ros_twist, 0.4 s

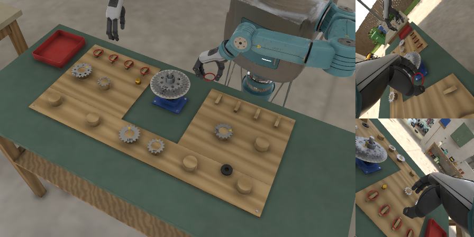R 528 -431 188, 0 0 -100, 94 34 0, 56, tips 15 11 124, 24 82 125, 6 82 125. L 482 -34 156, 0 8 -100, -29 95 8, 38, tips 15 -21 125, 24 -73 126, 6 -73 125. Base. Camera 1214 363 960, -50 -36 -79, -61 80 2

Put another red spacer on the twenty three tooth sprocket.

right_twist: {linear: {x: 0.000, y: 0.000, z: 0.000}, angular: {x: 0.00, y: 0.00, z: 0.00}}
right_gripper: {position: 0.056}
right_thumb: {thumb_x: 0.000, thumb_y: 0.000, thumb_z: 0.000}
right_index: {index_x: 0.000, index_y: 0.000, index_z: 0.000}
right_middle: {middle_x: 0.000, middle_y: 0.000, middle_z: 0.000}
left_twist: {linear: {x: 0.103, y: -0.184, z: 0.070}, angular: {x: 0.12, y: -0.02, z: 0.07}}
left_gripper: {position: 0.023}
left_thumb: {thumb_x: 0.000, thumb_y: 0.000, thumb_z: 0.000}
left_index: {index_x: 0.000, index_y: 0.000, index_z: 0.000}
left_middle: {middle_x: 0.000, middle_y: 0.000, middle_z: 0.000}
cmd_vel: {linear: {x: 0.000, y: 0.000}, angular: {z: 0.000}}
